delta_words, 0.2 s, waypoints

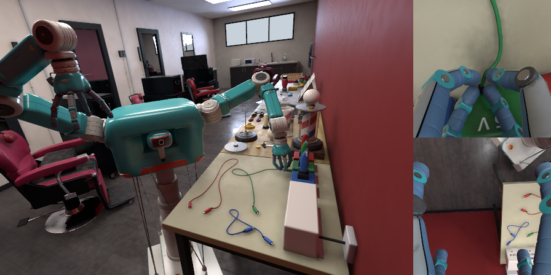R -367 135 568, 0 100 0, 95 0 31, 126, tips 0 -73 123, 72 0 123, 0 72 123, -72 0 123. L 317 534 865, 11 99 -10, -2 10 99, 15, tips 0 15 122, 12 0 122, 0 -13 123, -11 0 122. Base. Camera 574, -4 37 93, 100 9 0

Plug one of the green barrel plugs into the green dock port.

L right 0 open 15t500505501i509500502m500492500r487500501 B500500500
